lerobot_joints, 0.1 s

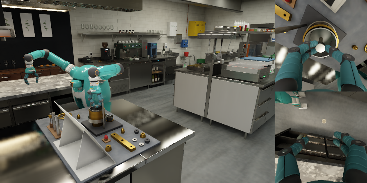R joints 140 85 -121 105 121 -85 36, 404 -322 219, 1 0 -100, 100 1 1, 67, tips 0 -43 145, 12 42 146, -12 41 147. L joints 116 97 -108 76 -71 93 -77, 410 568 185, -1 1 -100, 26 -97 -1, 17, tips 0 18 145, 12 -16 146, -12 -17 146. Torso joints 486. Base. Camera 1224 1489 658, -78 -54 -30, -57 82 0
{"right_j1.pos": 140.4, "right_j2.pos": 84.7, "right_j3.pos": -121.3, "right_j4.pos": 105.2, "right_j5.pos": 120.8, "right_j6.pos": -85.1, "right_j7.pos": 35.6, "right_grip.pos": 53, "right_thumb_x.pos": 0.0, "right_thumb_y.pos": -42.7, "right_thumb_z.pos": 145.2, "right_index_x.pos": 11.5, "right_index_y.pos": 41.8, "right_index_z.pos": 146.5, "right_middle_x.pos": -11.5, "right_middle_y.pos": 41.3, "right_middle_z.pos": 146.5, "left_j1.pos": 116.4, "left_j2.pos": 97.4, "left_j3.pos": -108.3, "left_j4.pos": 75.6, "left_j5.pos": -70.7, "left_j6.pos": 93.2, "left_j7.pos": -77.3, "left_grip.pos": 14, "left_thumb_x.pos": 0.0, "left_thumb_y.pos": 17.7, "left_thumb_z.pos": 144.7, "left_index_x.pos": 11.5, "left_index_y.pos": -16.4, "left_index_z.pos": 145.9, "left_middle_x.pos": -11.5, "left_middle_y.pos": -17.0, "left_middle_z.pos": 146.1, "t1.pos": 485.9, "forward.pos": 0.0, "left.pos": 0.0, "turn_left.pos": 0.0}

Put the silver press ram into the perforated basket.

{"right_j1.pos": 140.3, "right_j2.pos": 84.7, "right_j3.pos": -121.3, "right_j4.pos": 105.2, "right_j5.pos": 120.8, "right_j6.pos": -85.0, "right_j7.pos": 35.5, "right_grip.pos": 54, "right_thumb_x.pos": 0.0, "right_thumb_y.pos": -42.6, "right_thumb_z.pos": 145.2, "right_index_x.pos": 11.5, "right_index_y.pos": 41.7, "right_index_z.pos": 146.5, "right_middle_x.pos": -11.5, "right_middle_y.pos": 41.7, "right_middle_z.pos": 146.5, "left_j1.pos": 115.8, "left_j2.pos": 97.5, "left_j3.pos": -108.3, "left_j4.pos": 75.9, "left_j5.pos": -70.6, "left_j6.pos": 92.4, "left_j7.pos": -77.2, "left_grip.pos": 2, "left_thumb_x.pos": 0.0, "left_thumb_y.pos": -14.1, "left_thumb_z.pos": 126.8, "left_index_x.pos": 11.5, "left_index_y.pos": 8.5, "left_index_z.pos": 134.0, "left_middle_x.pos": -11.5, "left_middle_y.pos": 8.9, "left_middle_z.pos": 134.1, "t1.pos": 486.2, "forward.pos": 0.1, "left.pos": 0.0, "turn_left.pos": 0.0}
